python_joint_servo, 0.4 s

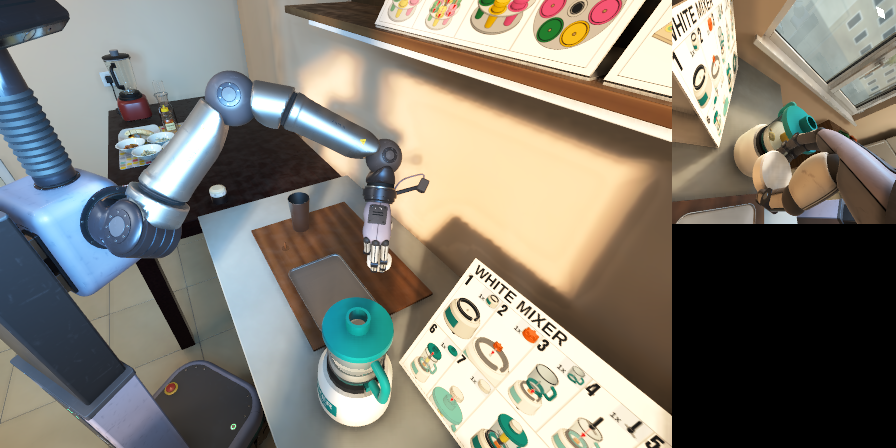R joints 138 14 -57 85 -7 -72 111, 285 -537 248, 1 0 -100, -96 -26 -1, 43, tips 13 10 104, 21 65 105, 5 65 105, -8 36 47. Torso joints 756. Base. Camera -191 -677 726, 70 35 -62, 44 -90 -1
arm.servo_j([2.408, 0.242, -0.993, 1.482, -0.128, -1.259, 1.944])
arm.gripper.move(0.043)
arm.move_thumb(0.013, 0.010, 0.104)
arm.move_index(0.021, 0.065, 0.105)
arm.move_middle(0.005, 0.065, 0.105)
arm.move_ring(-0.008, 0.036, 0.047)
torso.move(0.756)
base.move(0.000, 0.000, 0.000)

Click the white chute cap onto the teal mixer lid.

arm.servo_j([2.546, 0.276, -1.216, 1.544, -0.146, -1.358, 1.951])
arm.gripper.move(0.028)
arm.move_thumb(0.015, 0.034, 0.100)
arm.move_index(0.019, 0.052, 0.103)
arm.move_middle(0.005, 0.053, 0.102)
